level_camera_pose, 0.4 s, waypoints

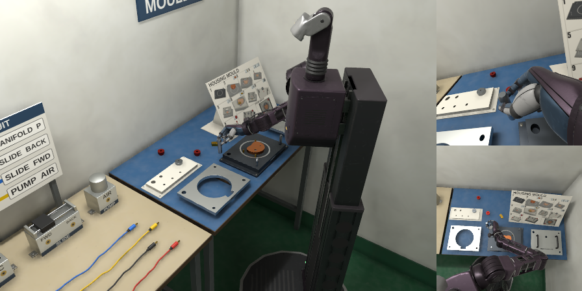R 7 957 1417, -67 58 -47, -57 0 82, 6, tips 13 26 104, 13 52 106, 6 38 53, -9 36 47, -18 35 43. Base. Camera 1070, 0 57 82, 100 0 0
R502739604433558453443500582006t500500500i500500500m500500500r500500500l500500500 B500500500

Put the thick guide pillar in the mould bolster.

R513742610432557455445500584000t501508498i501491498
